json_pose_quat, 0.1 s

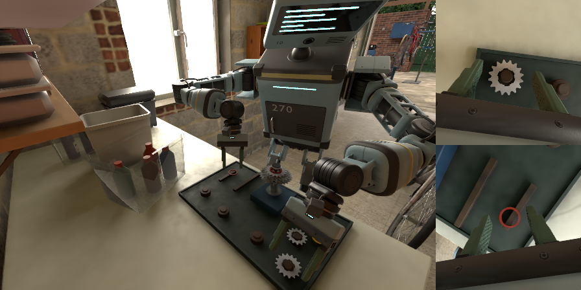R 475 -120 56, 32 17 -93, 47 -88 0, 52. L 733 160 50, 58 -23 -78, -38 -93 0, 73. Base. Camera 1036 187 480, -74 -49 -46, -53 85 -5
{"right": {"position": [0.475, -0.120, 0.056], "rotation": [0.044, -0.954, -0.239, -0.178], "gripper": 0.052}, "left": {"position": [0.733, 0.160, 0.050], "rotation": [0.063, 0.926, -0.182, 0.326], "gripper": 0.073}, "base": [0.000, 0.000, 0.000]}

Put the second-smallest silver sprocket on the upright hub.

{"left": {"position": [0.733, 0.160, 0.040]}}
